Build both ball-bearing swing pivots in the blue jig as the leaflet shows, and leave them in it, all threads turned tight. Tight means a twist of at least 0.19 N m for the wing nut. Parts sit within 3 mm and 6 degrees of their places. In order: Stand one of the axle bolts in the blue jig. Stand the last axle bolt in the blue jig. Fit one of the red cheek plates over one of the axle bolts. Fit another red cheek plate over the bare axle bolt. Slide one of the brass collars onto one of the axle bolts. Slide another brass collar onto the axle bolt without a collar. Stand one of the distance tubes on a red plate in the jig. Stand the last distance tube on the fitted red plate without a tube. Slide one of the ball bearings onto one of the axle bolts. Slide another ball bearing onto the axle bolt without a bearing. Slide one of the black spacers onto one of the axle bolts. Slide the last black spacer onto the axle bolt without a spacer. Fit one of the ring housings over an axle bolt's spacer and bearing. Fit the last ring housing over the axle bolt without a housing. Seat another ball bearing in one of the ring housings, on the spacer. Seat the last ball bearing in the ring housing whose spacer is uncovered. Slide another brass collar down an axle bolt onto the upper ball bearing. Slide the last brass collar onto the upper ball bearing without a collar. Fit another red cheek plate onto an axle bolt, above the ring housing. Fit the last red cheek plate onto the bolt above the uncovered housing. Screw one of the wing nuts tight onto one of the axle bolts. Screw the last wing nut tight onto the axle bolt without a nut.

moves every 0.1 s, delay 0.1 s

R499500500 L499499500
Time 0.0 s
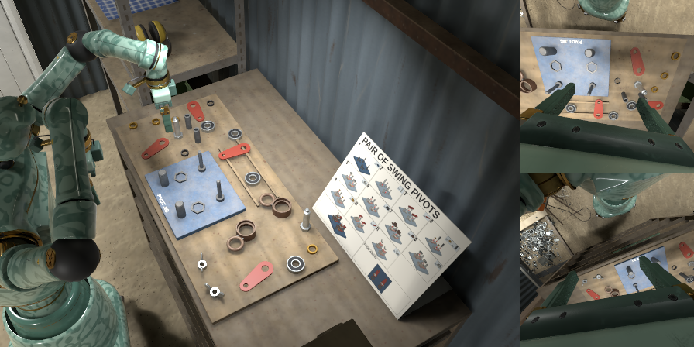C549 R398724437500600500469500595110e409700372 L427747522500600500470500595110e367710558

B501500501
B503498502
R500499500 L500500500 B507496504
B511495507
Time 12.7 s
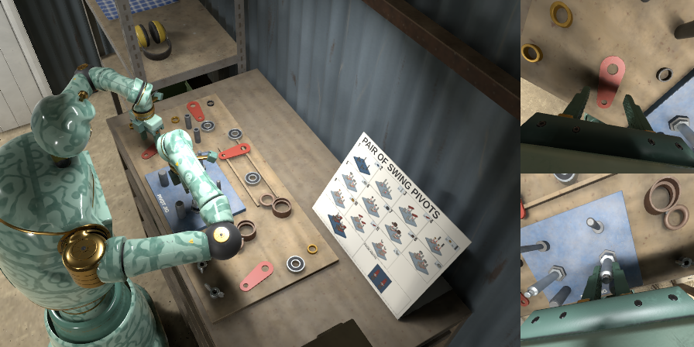C549 R448783477513599506542500409019e474747411 L405796543500600501578501437060e351760586

R500502499500502501500 L499508499
R500506499500503501500 L499517499
R500508500 L500519499
R499508500500501500500 L500516499
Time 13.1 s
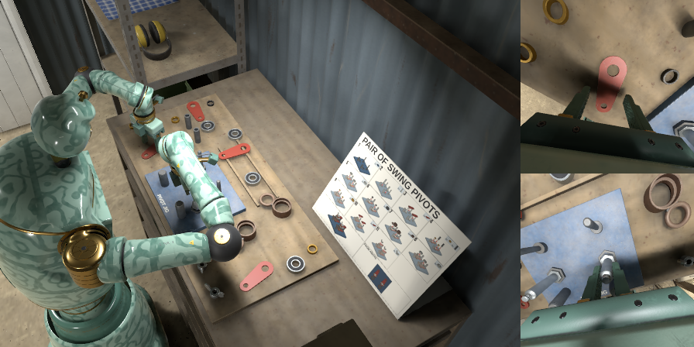C549 R448785477512599505539500408019e474748411 L405801543500600501578501437060e350763586

R499506500 L499509499
R499505500
R499503499 L499500500
hold
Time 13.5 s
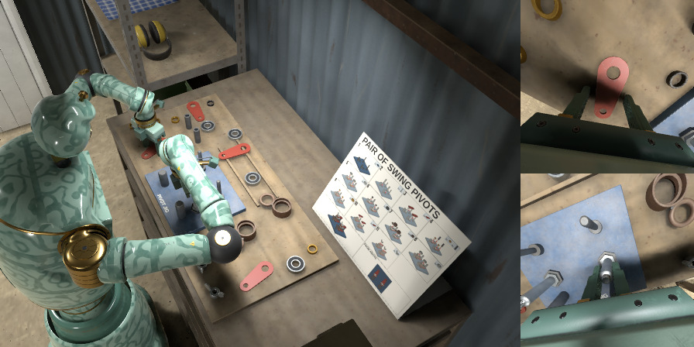C549 R448789477512599505539500408019e474750411 L405804543500600501578501437060e349765585

hold
L499500500500500500460
L499500500500500500460
L499500500500500500460
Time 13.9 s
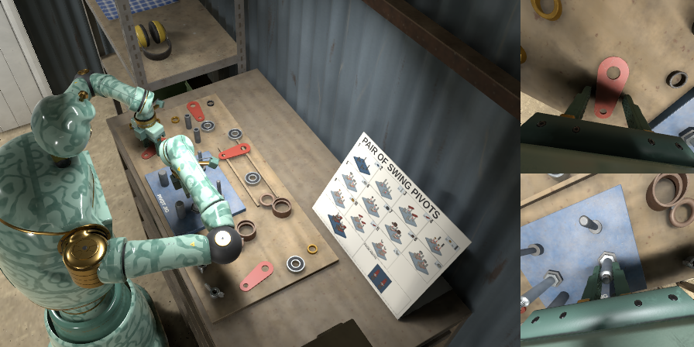C549 R448789477512599506539501408019e475751411 L405804543500600500578500437042e349765585

L500500500500500500490
L500500500500500500490
L500500500500500500490
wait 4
R499500500500500501512 L500493499500499500500
L501484498500497500500
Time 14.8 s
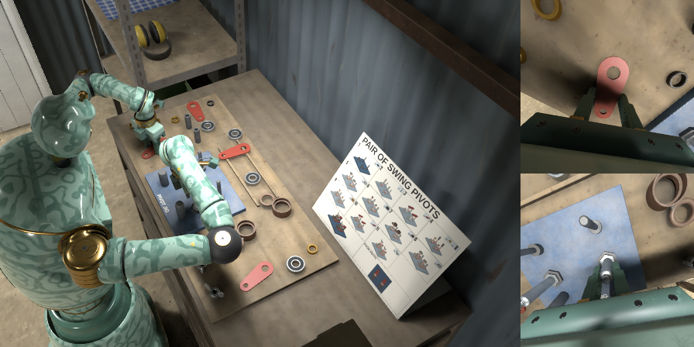C549 R448789477512599506539501408023e474751411 L405804543500600500578500437041e349765585

L505472495500489500500
R500497499 L510463491500478500500
R500490499 L515463487500468500500
R500481499 L517468485500462500500
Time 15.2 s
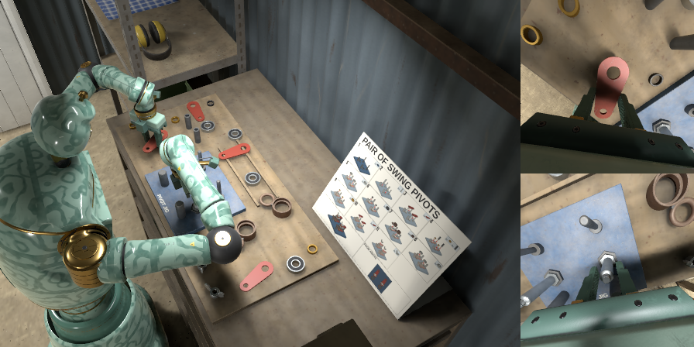C549 R448788477511599505539501408031e474751411 L408792540500600500590500457041e354758586

R500468500 L518474484500459500500
R501459498 L519479483500459500500
R508467487500498500500 L519483483500458500500e526479491
R518483474499495501528 L519485484500458500500e522480491
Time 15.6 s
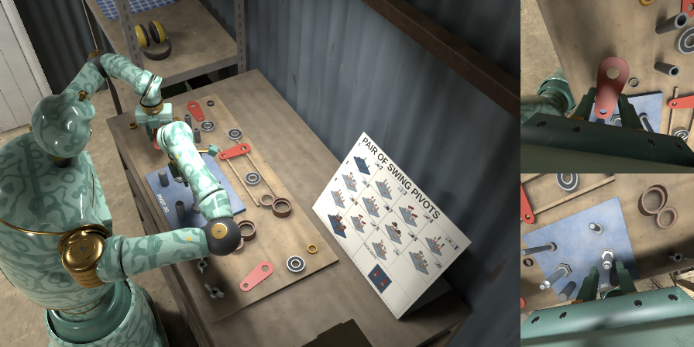C549 R449774476511599506539501408031e474742411 L417781533500600501599500517041e366745584

R529499461498493502500 L520487483500458500500
R534510453498491502500 L519488483500458499500
R536516449497490503500 L519489483500458499500
R536516449497490503500e490511443 L519488484500459500500
